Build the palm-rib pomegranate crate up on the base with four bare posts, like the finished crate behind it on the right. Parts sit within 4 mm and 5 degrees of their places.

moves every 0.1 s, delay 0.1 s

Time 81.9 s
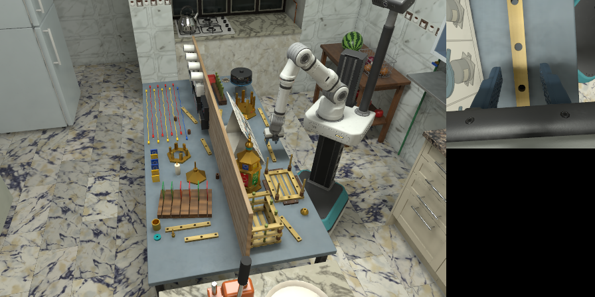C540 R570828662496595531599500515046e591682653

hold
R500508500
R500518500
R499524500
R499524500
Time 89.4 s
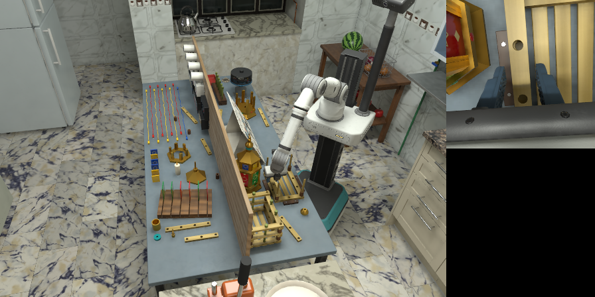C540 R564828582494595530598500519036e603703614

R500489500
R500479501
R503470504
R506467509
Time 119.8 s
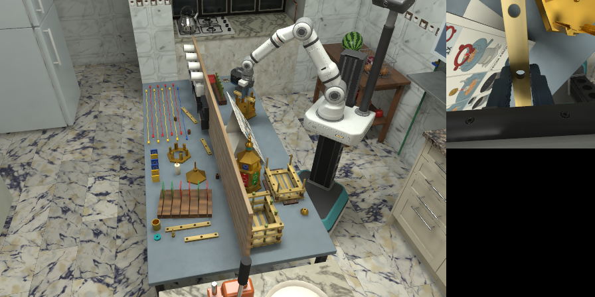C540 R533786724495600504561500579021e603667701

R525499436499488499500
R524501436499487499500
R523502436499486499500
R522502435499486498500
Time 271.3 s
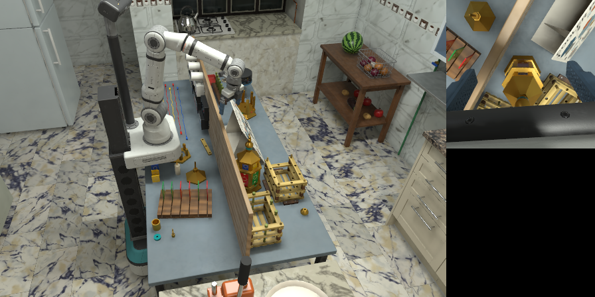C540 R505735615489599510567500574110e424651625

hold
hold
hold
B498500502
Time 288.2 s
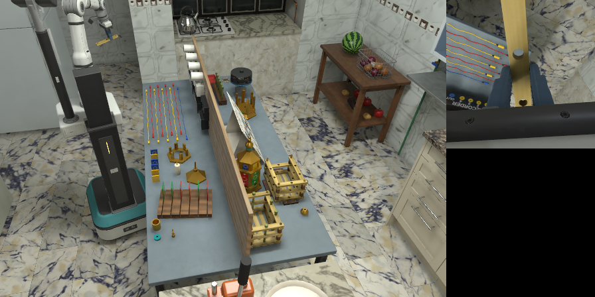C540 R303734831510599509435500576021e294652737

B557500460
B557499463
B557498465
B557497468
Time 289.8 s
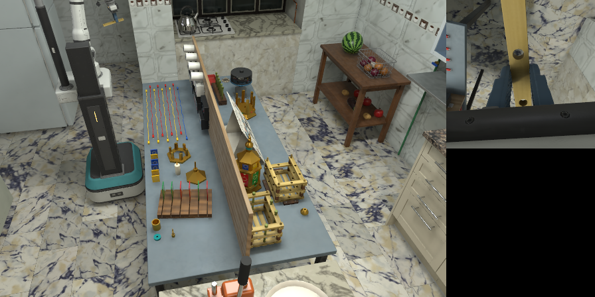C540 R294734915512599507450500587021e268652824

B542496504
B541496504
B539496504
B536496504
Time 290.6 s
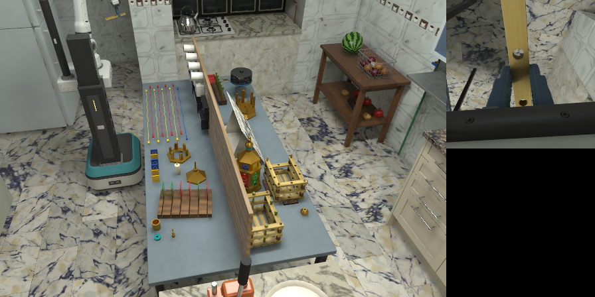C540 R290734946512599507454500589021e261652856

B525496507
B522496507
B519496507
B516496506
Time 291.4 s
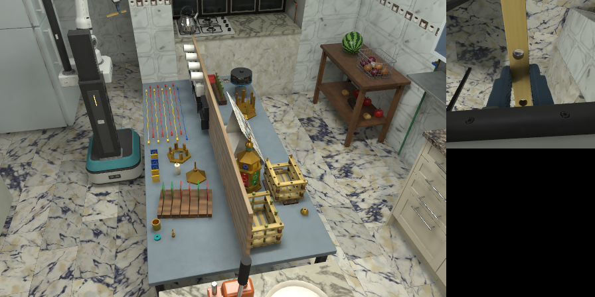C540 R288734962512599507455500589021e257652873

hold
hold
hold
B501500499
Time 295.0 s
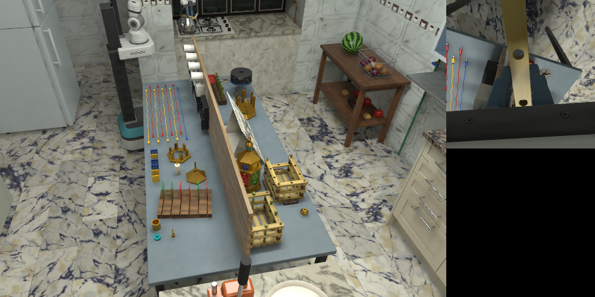C540 R435734933509599488583499556021e345651953

B522469456
B520466468
R501501499 B516464477
B511465482
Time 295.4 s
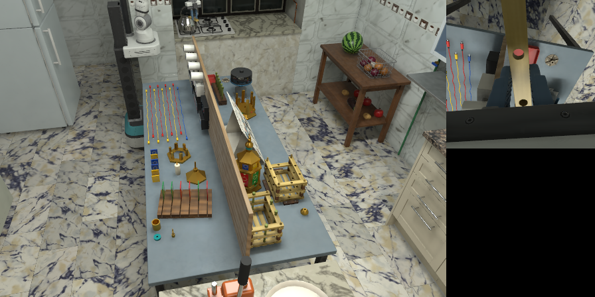C540 R443734922507599488589499546021e354651953

B507464490
R498498501 B504462501
hold
B501462506
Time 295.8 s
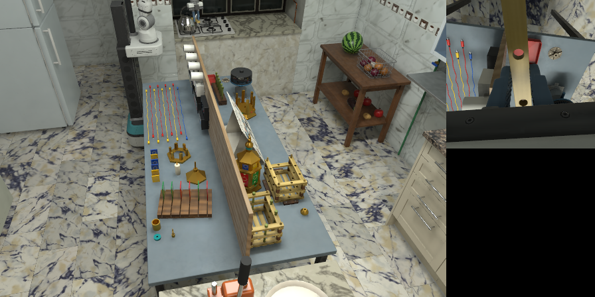C540 R446734917506599487591500540021e358652953

B504462501
B508462500
B512463506
B516463511
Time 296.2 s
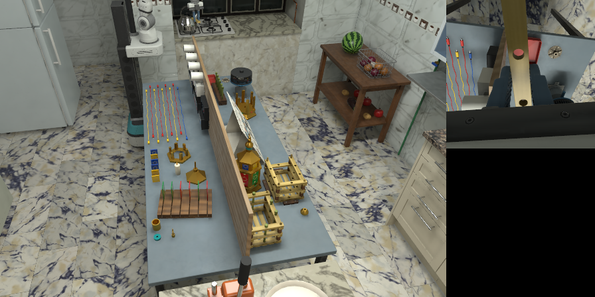C540 R447734916506599487592499540021e359652952

R500500502 B519464515
B522464517
B525464518
B528465518
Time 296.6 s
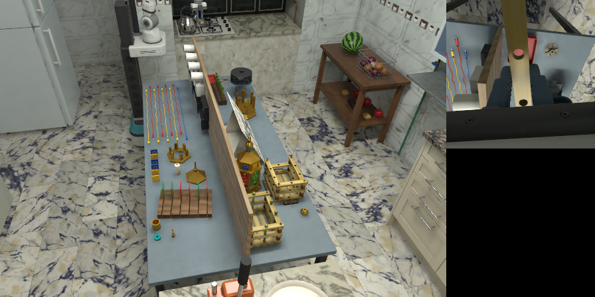C540 R454734916506599487592500539021e367652953

B531465518
B534466518
B536466518
B539467518
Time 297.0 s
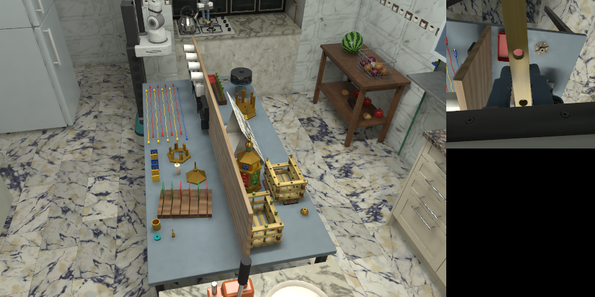C540 R468734918506599487592500539021e383652955

B541467518
B543468518
B546468518
B548469518
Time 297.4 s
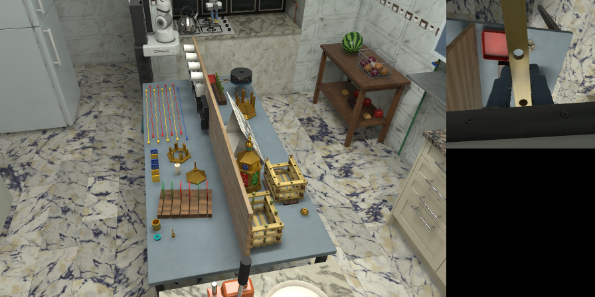C540 R482734920506599487592500539021e395652957

B549470518
B550470518
R499499500 B552471518
B554472518
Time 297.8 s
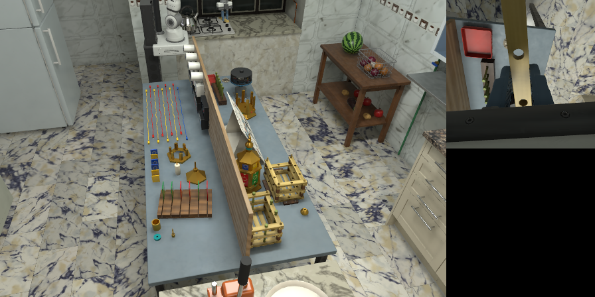C540 R503734922506599487592500539021e416652960

B554472518
B555473518
B556474518
B557475518
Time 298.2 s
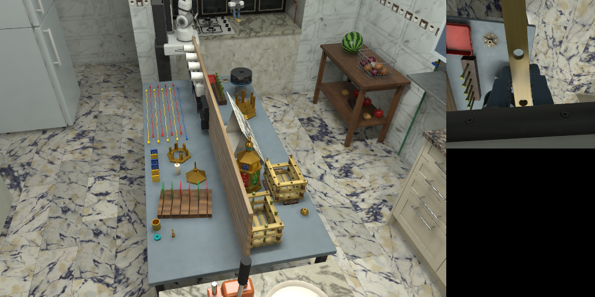C540 R525734925506599487592500538021e438652963

B557475518
B557476519
B556477519
B556478519
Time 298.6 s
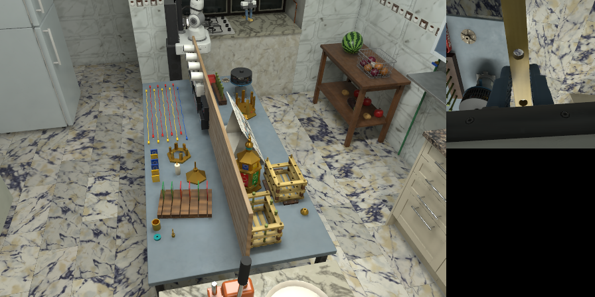C540 R549734928506599487592500538021e462652966

B556479519
B556479519
B555480519
B554481519
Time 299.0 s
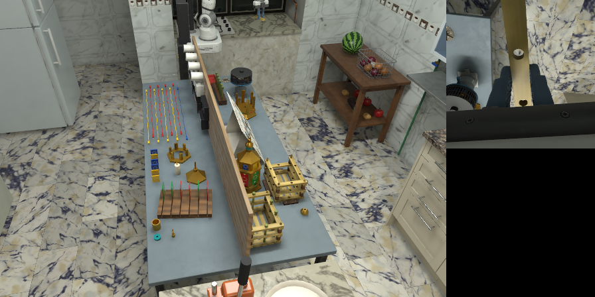C540 R572734931506599487592500538021e485652969

B553481519
B551482519
B549483519
B548483519
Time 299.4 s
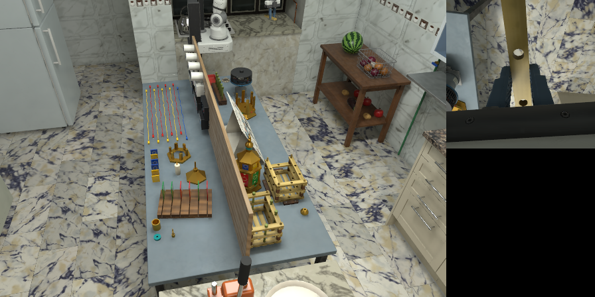C540 R594734934506599487592500538021e507652972

B547484519
B545485519
B542485519
B540486519
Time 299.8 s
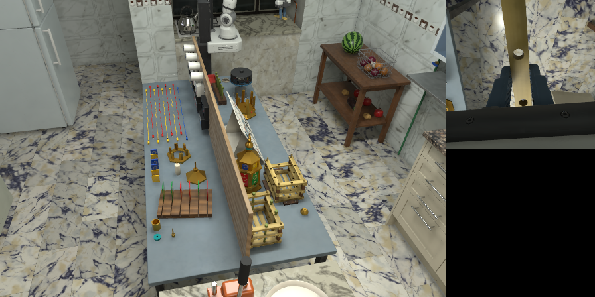C540 R614734937506599487592500538021e527652975

B537486519
B535487519
B533487519
B530488518
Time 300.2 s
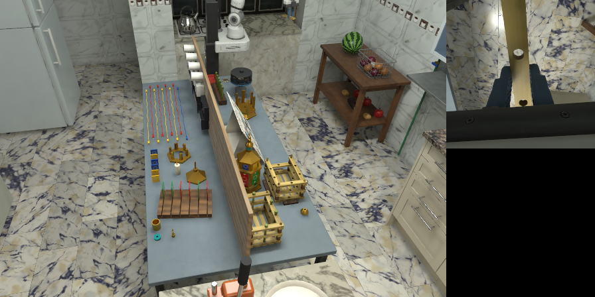C540 R629734939506599487592500538021e542652977

B526488518
B524488519
B521488519
B518489519
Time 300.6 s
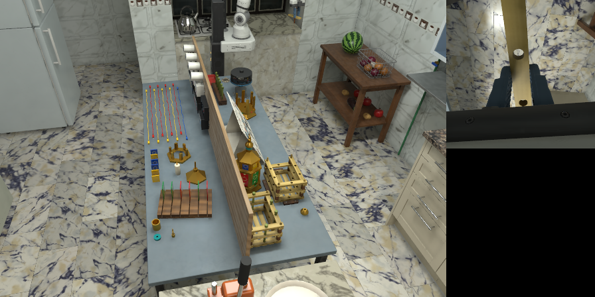C540 R641734941506599487592500538021e554652978

B515489519
B512489519
B508489519
B505489518
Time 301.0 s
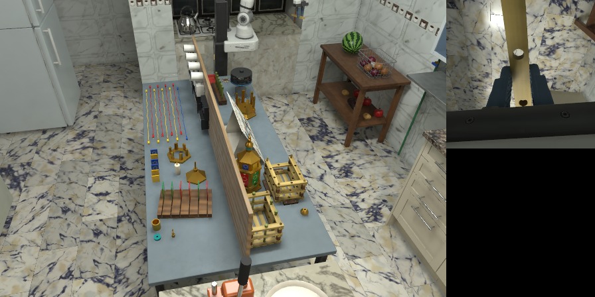C540 R648734942506599487592500539021e561652979

hold
B504490507
R500500501 B507490497
B511490487
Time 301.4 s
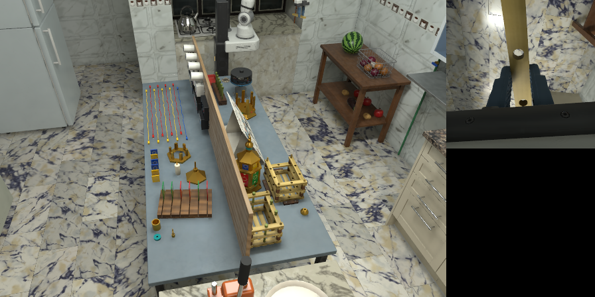C540 R649734944506599487592500540021e562652980

B516490477
R500500499 B521490468
B524490465
B528490459
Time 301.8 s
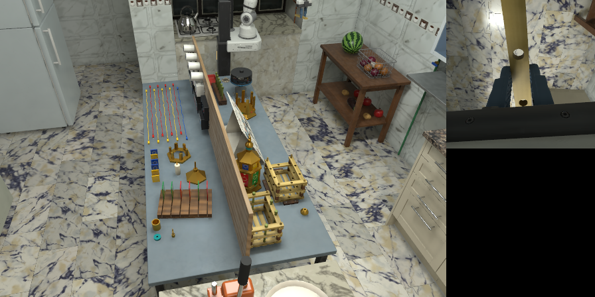C540 R653734937505599487594499534021e568651978

B532490453
R500500499 B536489447
B539489440
B542489433
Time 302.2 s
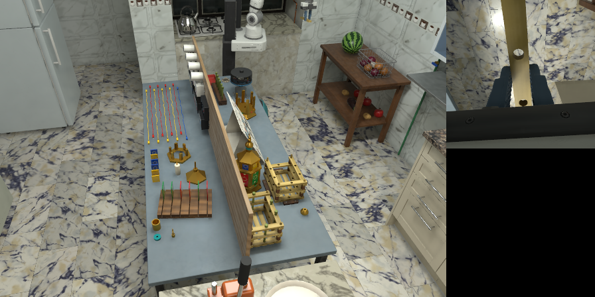C540 R659734921503599486598500521021e580651974

B544488427
R500501498 B547487421
B549487416
B552485412
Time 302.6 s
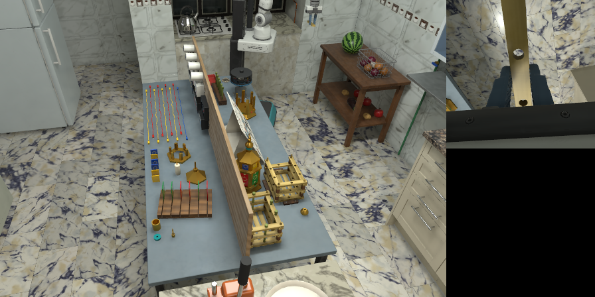C540 R663734899500599486600500502021e596652966

B555483410
B555484407
B556483405
R499498502 B559479407
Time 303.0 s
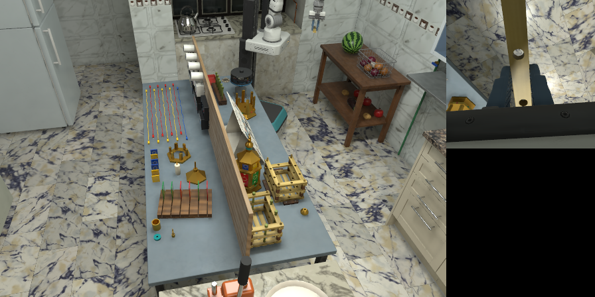C540 R661735871497599487597500477021e613652952

B559478407
B554482408
B555478413
B556473425
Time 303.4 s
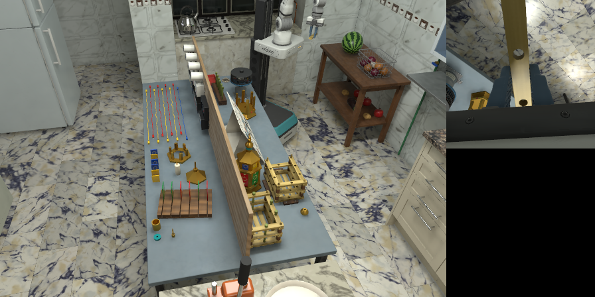C540 R651734842493599488587500451021e627652934

B551475423
B547477422
B548471434
B545469439
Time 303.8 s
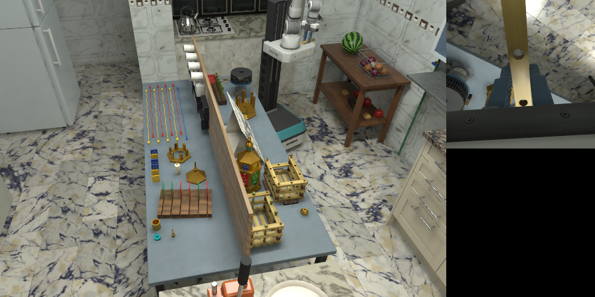C540 R637734819491599490573499431021e636652913

B539471437
B537469440
B535465451
B530466452
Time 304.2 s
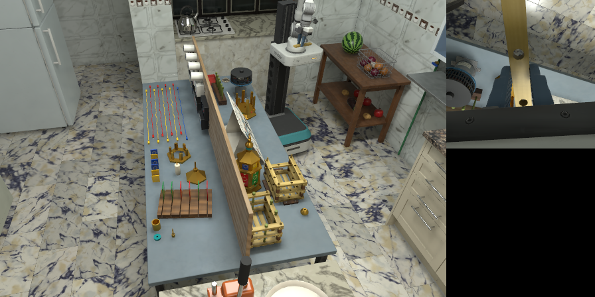C540 R624733802489599491558499419021e640651894

B524466454
R503496506 B522463466
B519461475
R498502497 B514461479
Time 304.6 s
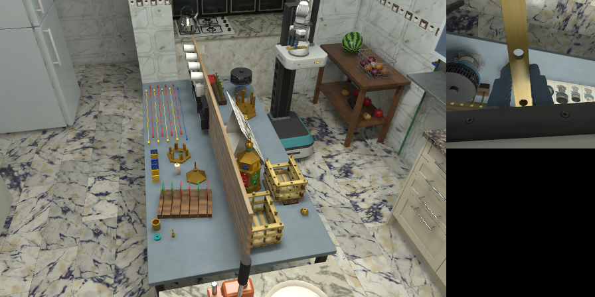C540 R611734792488599493546499411021e641651881

B510461486
B506459497
R499500499 B503459505
hold
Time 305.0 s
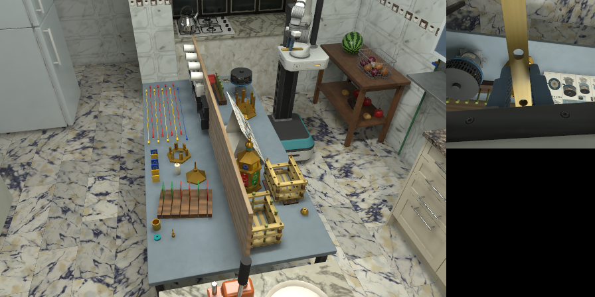C540 R604734788487599494540500408021e640652875

hold
hold
hold
hold
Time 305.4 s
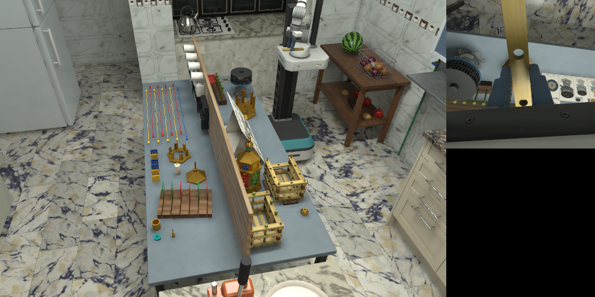C540 R606734787487599494541500409021e640652875

hold
hold
R500500500
hold
B500500500
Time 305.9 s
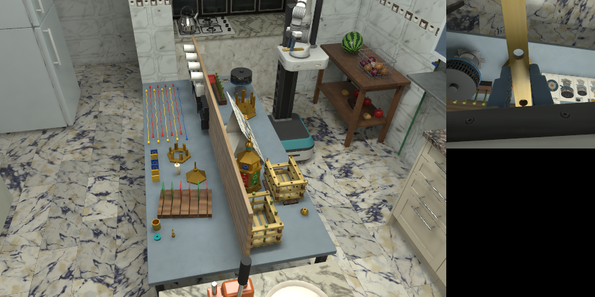C540 R605734787488599494541500409021e640652875

B501500499
B505500498
B509500496
B513500494
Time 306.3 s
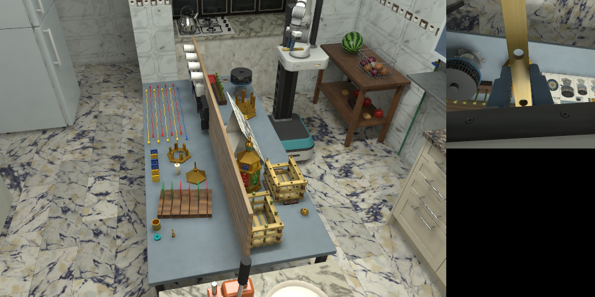C540 R605734787487599494541499409021e640652875

B516500491
B520500489
B524500487
B527500486
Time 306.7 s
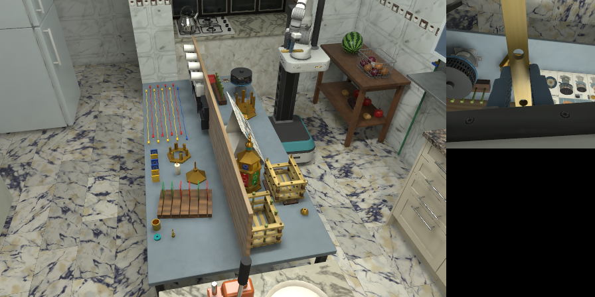C540 R603734780487599494538499408021e641652868

B530500484
B533500482
B536499479
R499500499 B539499477
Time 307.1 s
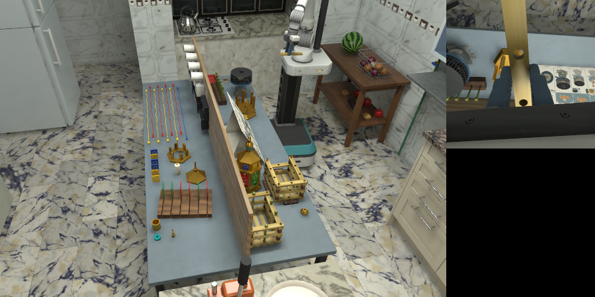C540 R599734769487599495534500406021e641652856

R499500500 B542499476
B545499475
B547499473
B549499471
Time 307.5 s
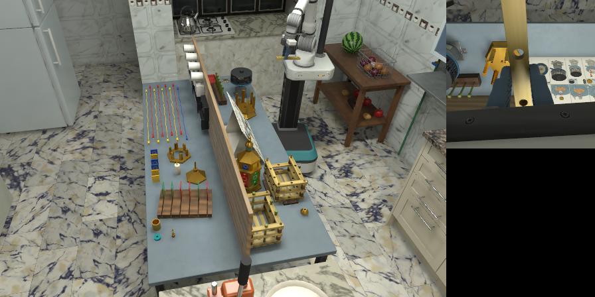C540 R592734754487599496527500404021e639652838

B550498469
B551498468
B552497468
B553497469
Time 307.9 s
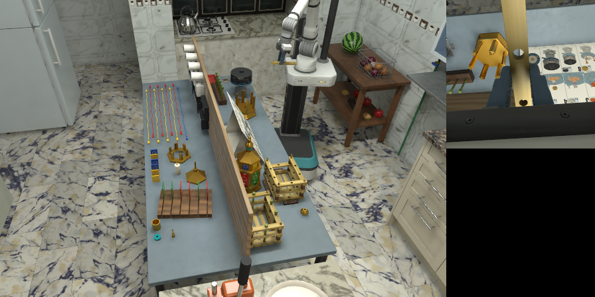C540 R582734737486599497519500402021e637652817

B554497470
B555497471
B554497471
B554496473
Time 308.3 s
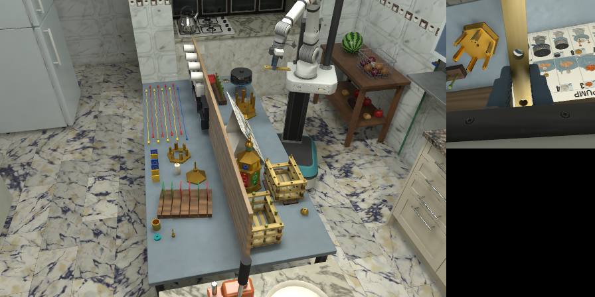C540 R570734720486599498510500401021e632652795

B553496473
B553496474
B552495475
B551495476
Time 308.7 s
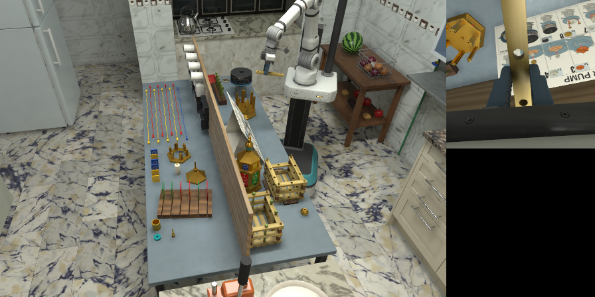C540 R557734705486599499501500400021e625652774

B549495478
B547495480
B545495481
R500500500 B543494483
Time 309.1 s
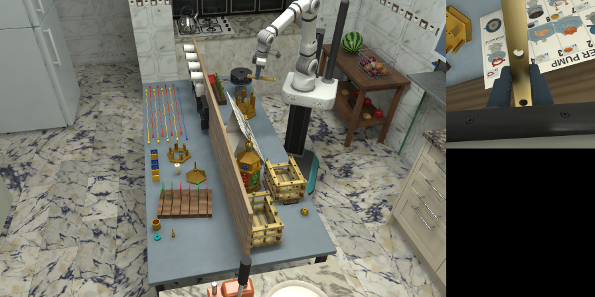C540 R544734692486599501493500400021e618652755

B541494485
B538494489
B535494491
B532494493
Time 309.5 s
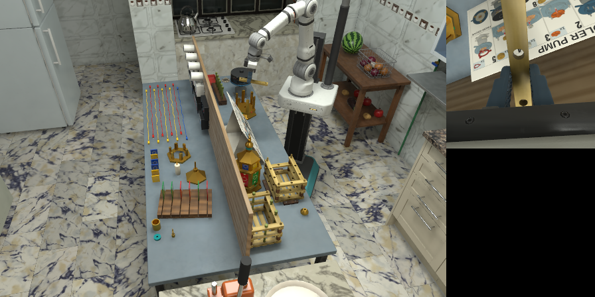C540 R533734683486599502486500401021e610652740

B529493496
B526493499
B523493501
B519493503
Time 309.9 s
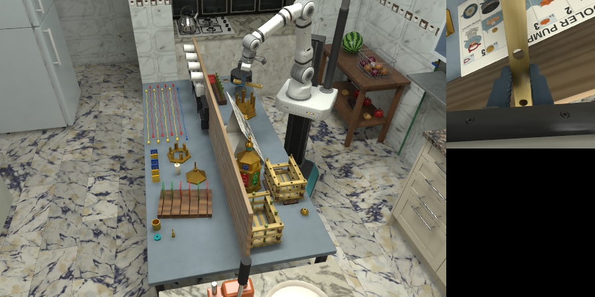C540 R524734676486599502481500402021e603652728

B515493505
R501499501 B510493505
B506493505
hold
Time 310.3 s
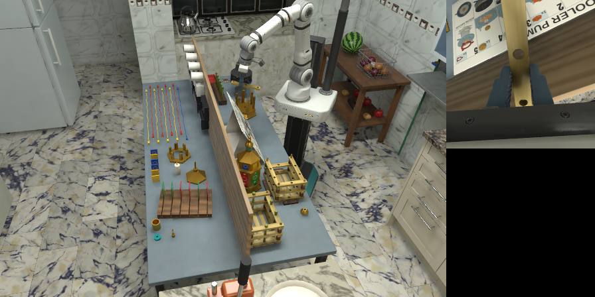C540 R522734673486599502481500402021e602652725

hold
hold
hold
R505506493 B500500500
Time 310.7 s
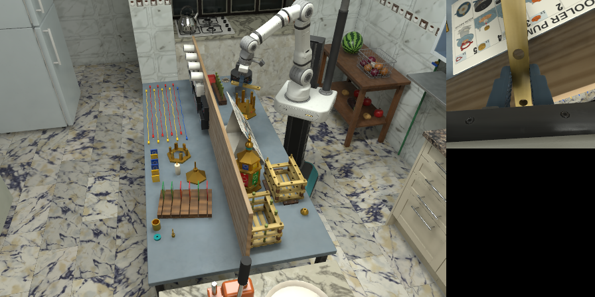C540 R522734673486599502481500402021e602652724

R512514484500499500500
R520523474500497499500
R525529466500496498500
R528534462500495497500
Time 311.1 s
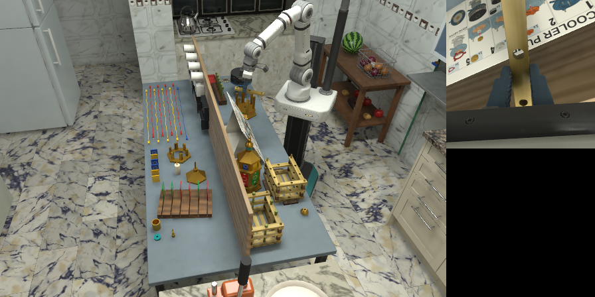C540 R529741665487599502484500401021e601652722

R529535460499493497500
R530536460499492497500
R530536460499493497500
R530536459499493497500
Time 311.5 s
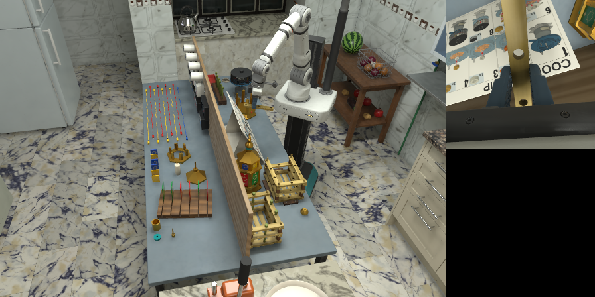C540 R541757648491600501494501400021e597654712

R530536460499492497500
R530536460499492497500
R530536460500492496500
R530537461500492496500
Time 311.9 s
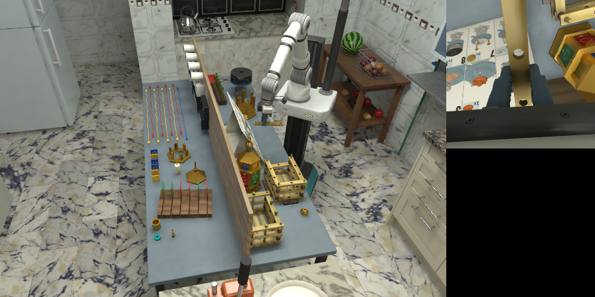C540 R554772630495600500505500400021e594660698

R528539462499492497500
R526540466499493497500
R522539471500494497500
R515537480500496498500
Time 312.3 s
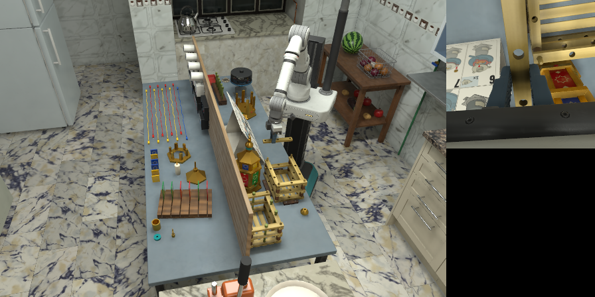C540 R566789615500600500516500401021e593669681

R509532488500498499500
R504523494499499500500
R501515499
R500508501
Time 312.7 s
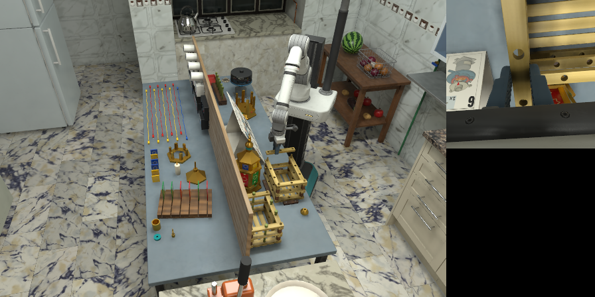C540 R570802610501600500519500402021e592678671

hold
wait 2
R500500499
R499502498
R499504497
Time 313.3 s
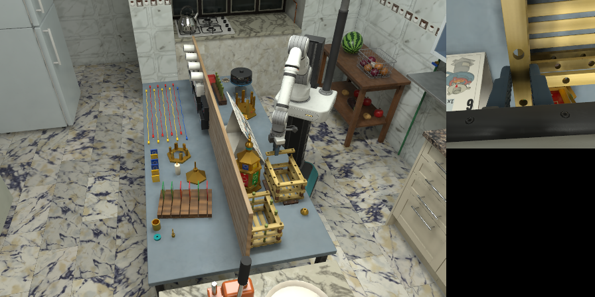C540 R570803610501600500519500402021e592678670

R499505497
R500505498
R500505499
R500505499
